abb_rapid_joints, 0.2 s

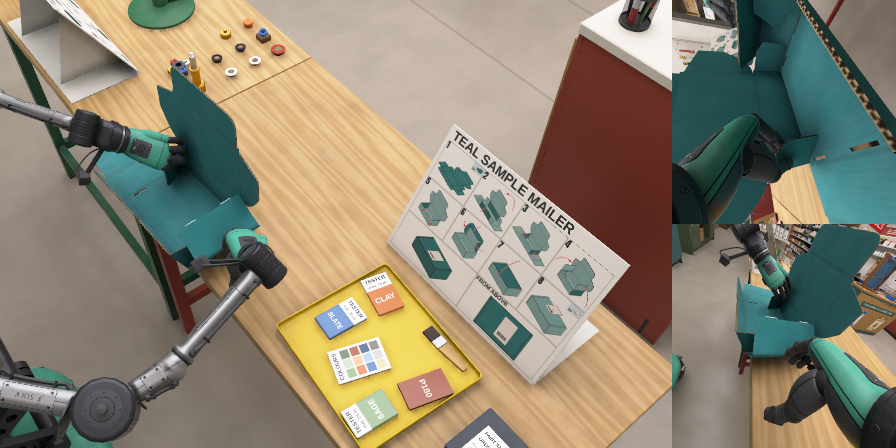R joints 79 49 -53 68 110 -81 -44, 592 -241 904, -18 22 -96, 47 88 11, 78, tips 15 0 124, 21 93 125, 4 93 125, -12 94 122, -27 93 108. L joints 98 43 -95 100 46 -43 -6, 656 103 877, 62 29 -73, -40 92 3, 0, tips 14 -39 124, 20 -51 126, 5 -50 124, -13 -48 122, -28 -50 109. Torso joints 178. Base. Camera 274 -984 2048, 38 48 -79, 79 -61 0
T_ROB_R: MoveAbsJ [78.8,48.7,-53.5,68.3,110.3,-81.4,-44.3], vmax, fine, tool0;
T_ROB_R: g_MoveTo 78.1;
T_ROB_R: Set_thumb [15.0,0.3,124.2];
T_ROB_R: Set_index [20.8,93.3,125.5];
T_ROB_R: Set_middle [4.1,93.5,125.2];
T_ROB_R: Set_ring [-12.4,93.6,121.6];
T_ROB_R: Set_little [-27.4,93.3,107.7];
T_ROB_L: MoveAbsJ [98.3,43.5,-94.7,99.6,46.3,-42.8,-5.6], vmax, fine, tool0;
T_ROB_L: g_MoveTo 0.0;
T_ROB_L: Set_thumb [14.0,-38.7,123.7];
T_ROB_L: Set_index [19.8,-51.1,125.6];
T_ROB_L: Set_middle [4.6,-49.9,123.5];
T_ROB_L: Set_ring [-13.1,-48.3,122.2];
T_ROB_L: Set_little [-28.3,-50.1,109.4];
Set_torso [178.5];
Set_base [0.0,0.0,0.0];

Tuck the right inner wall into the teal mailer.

T_ROB_R: MoveAbsJ [71.9,53.4,-51.4,73.3,112.5,-73.5,-39.7], vmax, fine, tool0;
T_ROB_R: g_MoveTo 81.0;
T_ROB_R: Set_thumb [14.9,-2.7,124.3];
T_ROB_R: Set_index [20.8,96.3,125.5];
T_ROB_R: Set_middle [4.1,95.5,125.2];
T_ROB_R: Set_ring [-12.4,96.6,121.6];
T_ROB_R: Set_little [-27.4,97.3,105.7];
T_ROB_L: MoveAbsJ [97.9,43.1,-95.0,98.6,47.0,-42.2,-6.0], vmax, fine, tool0;
T_ROB_L: g_MoveTo 0.2;
T_ROB_L: Set_thumb [17.9,-65.8,111.7];
T_ROB_L: Set_index [19.2,-33.8,117.4];
T_ROB_L: Set_middle [5.0,-40.0,117.7];
T_ROB_L: Set_ring [-12.1,-44.3,120.3];
T_ROB_L: Set_little [-34.1,-52.2,110.3];
